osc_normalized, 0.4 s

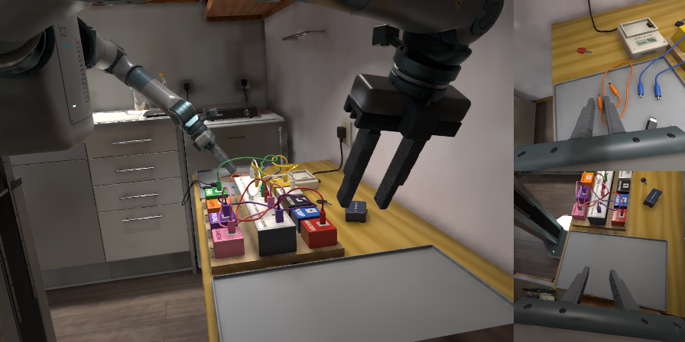R 561 -374 211, -18 39 -90, 98 4 -18, 46. L 471 511 36, 59 -7 -81, -12 -99 0, 22. Base. Camera 334 -862 400, 16 95 -26, 98 -18 -6

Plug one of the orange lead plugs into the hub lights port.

[0.000, 0.000, 0.000, 0.000, 0.000, 0.000, 0.28, -0.001, 0.001, -0.040, 0.000, 0.000, 0.000, 0.66, 0.000, 0.000, 0.000]
